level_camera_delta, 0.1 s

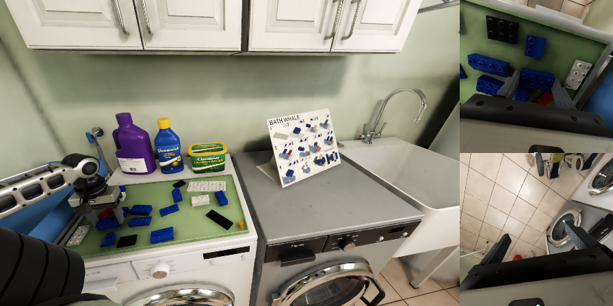R 377 244 -70, 0 100 0, -81 0 59, 110. L -388 447 366, 0 100 0, -98 0 -19, 62. Base. Head 36 29. Camera 1331, 0 48 88, 100 0 0

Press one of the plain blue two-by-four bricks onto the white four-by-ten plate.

R500500500 L516470511500501500490 B500500500 E500500
